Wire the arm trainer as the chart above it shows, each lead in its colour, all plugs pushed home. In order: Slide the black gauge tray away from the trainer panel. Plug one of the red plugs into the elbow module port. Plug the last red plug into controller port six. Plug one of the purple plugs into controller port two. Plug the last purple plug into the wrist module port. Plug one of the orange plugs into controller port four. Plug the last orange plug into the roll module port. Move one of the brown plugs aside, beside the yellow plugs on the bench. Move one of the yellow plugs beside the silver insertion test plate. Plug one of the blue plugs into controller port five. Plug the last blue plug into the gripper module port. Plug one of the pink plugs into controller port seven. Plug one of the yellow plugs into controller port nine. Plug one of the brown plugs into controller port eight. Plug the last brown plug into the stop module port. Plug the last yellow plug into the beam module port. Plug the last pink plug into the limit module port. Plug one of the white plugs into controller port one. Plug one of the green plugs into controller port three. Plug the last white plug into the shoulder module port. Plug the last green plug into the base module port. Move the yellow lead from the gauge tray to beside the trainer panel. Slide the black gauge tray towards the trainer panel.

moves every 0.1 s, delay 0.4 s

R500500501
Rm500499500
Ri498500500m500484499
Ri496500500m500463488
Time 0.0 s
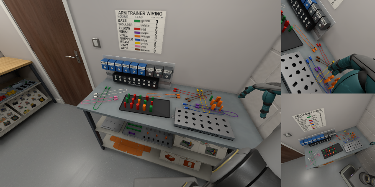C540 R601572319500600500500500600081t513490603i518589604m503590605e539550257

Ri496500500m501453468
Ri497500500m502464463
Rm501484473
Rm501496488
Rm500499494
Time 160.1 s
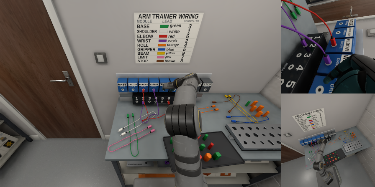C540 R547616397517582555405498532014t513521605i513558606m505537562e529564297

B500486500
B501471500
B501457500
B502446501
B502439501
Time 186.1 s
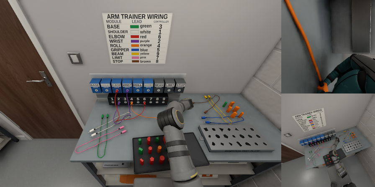C540 R593665405557581514477500597002t513529603i513550604m506536558e530593318

R502499500e498503500
R504489499m500501499
R508477499500499500500
R519464497500497500500t501509498i501491497m500501499
R528457494500495500500t501505499i500495498
R529452491500490500500t501503500i500497499
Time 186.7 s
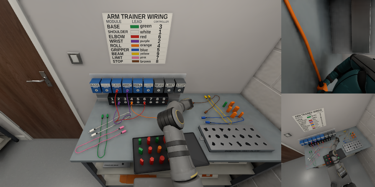C540 R593665405557581514477500597001t513529603i514550605m506537554e530593318

R522451489500486500500t501504499m500500501
R509455488500482500500
R499462488500480500500i500496499
R491470489500478500500t501505499i501495499
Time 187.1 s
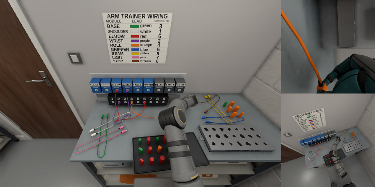C540 R599654404556581516473500596003t513528604i513550605m506538553e534588316

R487475490500477500500t501507498i501493498
R485478491500477500500t500508498i501492498
R484479491500478500500t500509497i501490497m500500499
R483481491500478501500t501510497i502489496
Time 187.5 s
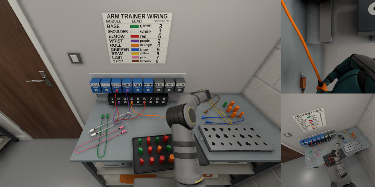C540 R602641401553581525458500591003t513528604i513550605m506538554e537581313

R482482491500478501500t501511496i502488495
R481483492500477501500
R481483492500477500500i502489496
R480483493500478500500
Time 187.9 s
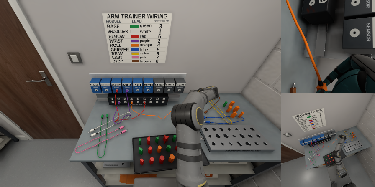C540 R597633399545581538436500577002t513529604i513550605m506538554e540576309

R479484492500478500500
R476484492500478500500
R475484492500477500500t500507498i501492498
R472483492500477500500t500508497i501491497
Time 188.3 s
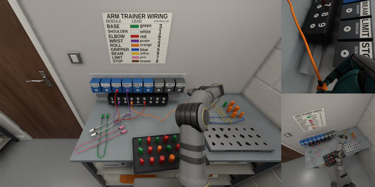C540 R590627396533581549417500556002t513529604i513550605m506538553e543573307

R468483493499477501500t500507498i501492497
R459481493499478501500t500508497i501490496
R452480492500478501500t501510497i502490496
R446480492500479500500t501509497i502491497
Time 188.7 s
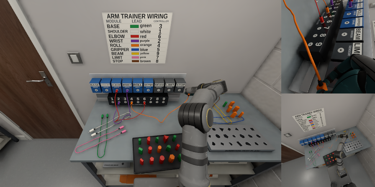C540 R582621394520580556406500533002t513529604i514550605m506538553e544571305

R443482491500480500500t500508498i501493498
R440483493500482500500t500506498i500494498
R439484493500483500500t500504499i500496499e480492492
R439486494500485500500m500500501
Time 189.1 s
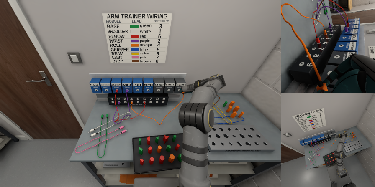C540 R570616392507581559401500512002t513529604i513550605m506538553e543570304

R438488495500487501500
R437491496500490501500
R437494497
R438501498499498500500
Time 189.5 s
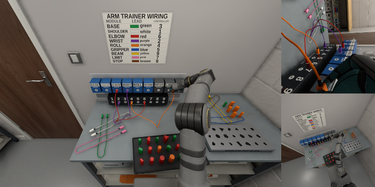C540 R550610389494580559400500490003t513529604i513550605m506538553e538567301

R439510500499503500500
R441520503500508500500
R443527506500512500500
R447532510500514500500t501506498i501494498m500500501
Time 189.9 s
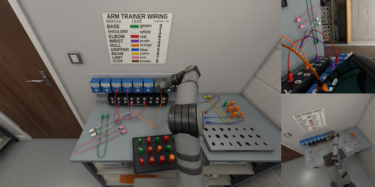C540 R527607388486580558403500478003t513529604i513550605m506538554e529564296

R452533514500514500500t501507498i501493498
R465527520500511500500t501508498i502491497m499500500
R478518523500508500500t501509498i502490497m500500499
R490509518t501511497i502489496
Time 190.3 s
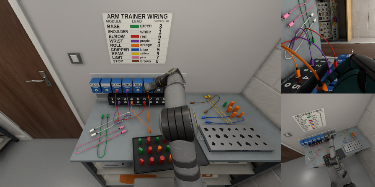C540 R510612389490581558401500484003t513529604i513550605m506538554e524563293

Rt501512496i501488496
Rt501511496i501489496m500500499
R501499501501500501500t501507498i501493498
Rt501504499i501495499
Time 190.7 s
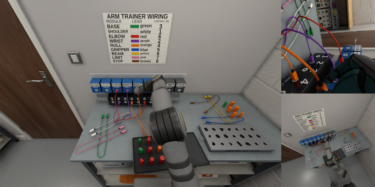C540 R497622395499581559400500497002t513529604i514550605m505538554e518566294

Rm500500501
hold
Rt500505498m500500502
hold
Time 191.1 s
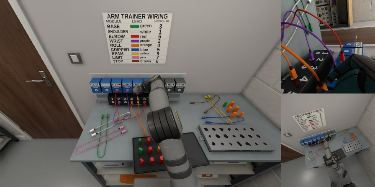C540 R496623397499581559400500499002t513529604i513550605m506538553e517568296

hold
R501499501498500500500
R501499502495500500500
R501499504493500500500
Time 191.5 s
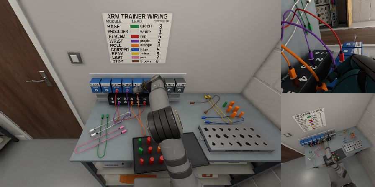C540 R496622397499581559400499499003t513529604i513550606m506537554e517568296

R501499504492500500500
R501499505492500500500
R501499504492500500500
R501499504493500500500
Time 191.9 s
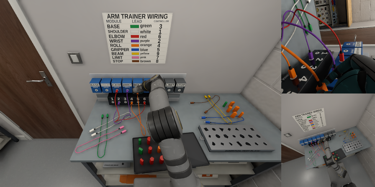C540 R496622398499582558400499499003t513529604i513550605m506537555e517568297

R501499503493500500500
hold
R501500501
hold
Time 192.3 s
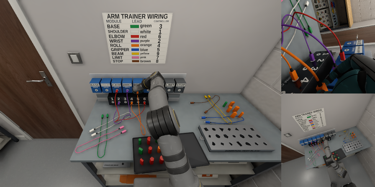C540 R496622399499587549400499499003t513529604i513550605m506537555e517573302

hold
hold
hold
R502499501
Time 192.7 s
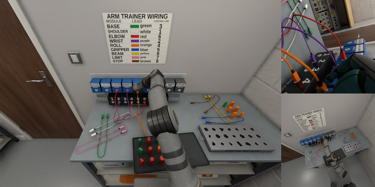C540 R496622399499590545400499499003t513529604i513550605m506537555e518575304

R502500502
R502500503
R502500504
R501500505
R501499505
hold
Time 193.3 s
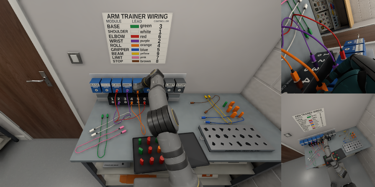C540 R496622400499589545400499499003t513529604i513550606m506537555e518575304

R501499503t500506499i501493498
Rt500507498i501492497m500500499
Rt499509497i501490496
Rt499510497i501489496
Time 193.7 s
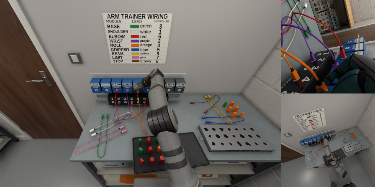C540 R496623401499590544400499499002t514529604i514550605m506537555e518576305

Rt499511497m500500499
Rt499512496i502488495
hold
hold
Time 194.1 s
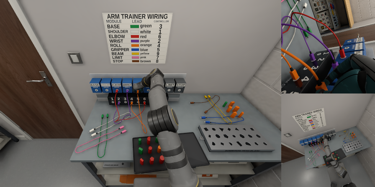C540 R496622401499590544400499499002t514529604i513549605m506538554e518576306

Rt500518493i503482493
R502500502t501521491i504479491
R502500503t500522491i504479490
R502500505i504478490
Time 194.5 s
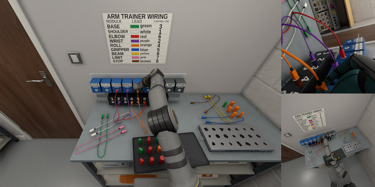C540 R496622401499590544400499499001t514529604i513549605m506538553e518576306

R503500507
R503501508
R503501509
R502501509
R502502509
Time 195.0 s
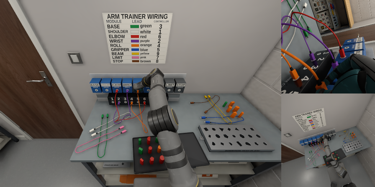C540 R496622402499590544400499499001t514530604i514549605m506537553e518577306

R502502509
R502503508
R503501507
hold
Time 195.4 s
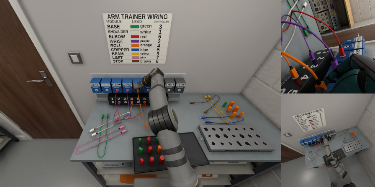C539 R497622404499590544400499499001t515530604i515549605m506537553e519579309

hold
hold
R501501503
R500500499
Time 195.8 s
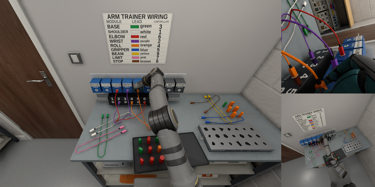C539 R497622404499590544400499499001t515530604i515549605m506537553e520580309

R500500498
R500500497
hold
hold
R500500500t499515494i502484493
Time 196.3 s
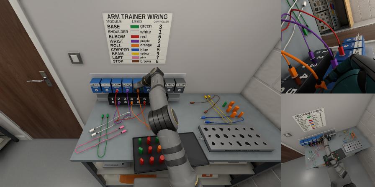C540 R496622404499590544400499499001t515530604i514549605m506537553e519578308

R500499501t499509497i501490496m500501499
R500499502
hold
Rt499511496i502489496
R501500501t499514495i502487495
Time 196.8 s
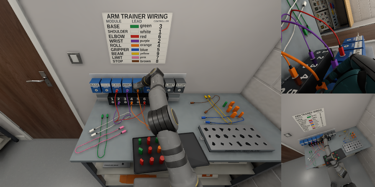C540 R496622403499589545400499499001t513530604i513549605m506537553e519578307

Rt500516494i503485494
Rt500519493i503482493
Rt500509497i502491497
Rt500499500i499500500
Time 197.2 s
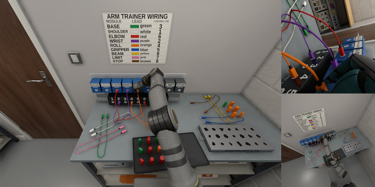C540 R496622403499590545400499499002t513529604i514549605m506538552e519578307

Ri499501500
Rt500498500i499502500
Rt499498500
Rt500497500i500503500
Rt499495500i499505500m500500502
Rm500499504
Ri500503500m500499505
Ri500502500m499499507
hold
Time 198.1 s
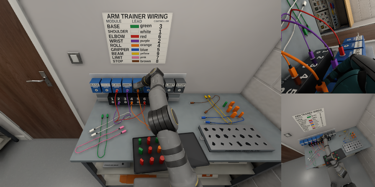C540 R496622403499589545400499499009t513524604i513554605m506538553e519578307

Rm500501503
Rm500500502
hold
hold
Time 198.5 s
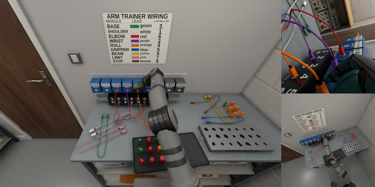C540 R496622403499589545400499499013t513522604i513557605m505537559e519578307

R501490495m500500501
R502481489498501500500
R507474481493505501500
R512474476488510502500
R514482478487512503500
R512491483488512503500
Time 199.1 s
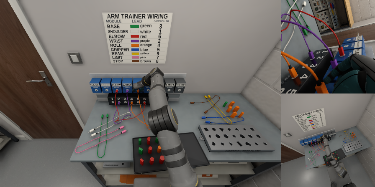C540 R496620402499590544400499499013t513522604i513558605m505537562e519577306

R508498491491508502500
hold
hold
hold
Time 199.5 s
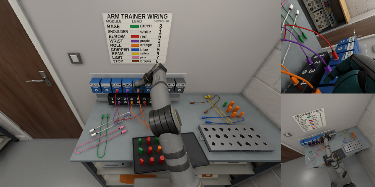C540 R500614395501594533401497511013t513522604i513558605m505537562e519572301

hold
B500498500
B500492500
B501483500
B501473500
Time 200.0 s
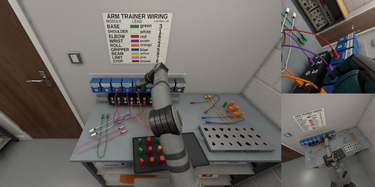C540 R501614393501596528401497515013t513522604i513558605m505537562e519572301

B502464500
B502456499
B503449499
B503442499
